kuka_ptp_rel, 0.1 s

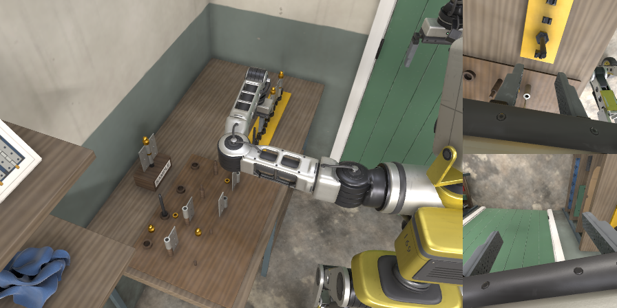R joints 151 -1 -126 59 -22 101 -134, 404 -5 477, 0 0 -100, 0 100 0, 110. L joints 85 79 -80 91 -91 95 -4, 411 472 172, 0 0 -100, -27 -96 0, 44. Torso joints 424. Base. Camera -503 453 1082, 65 7 -76, 11 -99 0

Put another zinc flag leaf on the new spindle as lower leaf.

L: PTP_REL {A1 -1.11, A2 4.71, A3 0.03, A4 3.70, A5 0.56, A6 -1.16, A7 -0.94}
